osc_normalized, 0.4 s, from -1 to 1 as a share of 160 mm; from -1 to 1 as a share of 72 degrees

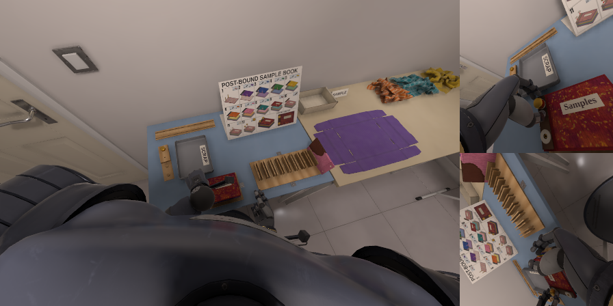R 263 -62 125, 82 58 2, 26 -33 -91, 16, tips 15 32 125, 24 62 125, 7 63 126, -9 40 66, -21 39 59. L 265 171 77, 0 0 -100, -75 -66 0, 34, tips 15 -22 124, 24 -71 125, 6 -71 125, -10 -41 65, -21 -39 60. Base. Head 13 63. Camera 112 15 735, 44 10 -89, 23 -97 0

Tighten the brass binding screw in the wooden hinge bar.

[0.000, 0.000, 0.000, 0.000, 0.000, 0.000, 0.67, 0.000, 0.000, 0.000, 0.000, 0.000, 0.000, 0.000, 0.000, 0.000, 0.000, 0.000, 0.000, 0.000, 0.000, 0.000, 0.000, 0.000, 0.000, 0.000, 0.000, 0.000, 0.44, -0.001, -0.029, 0.000, 0.000, 0.015, -0.002, 0.000, 0.021, -0.002, 0.000, 0.000, 0.000, 0.000, 0.000, 0.000, 0.000, 0.000, 0.000, 0.000, 0.000]
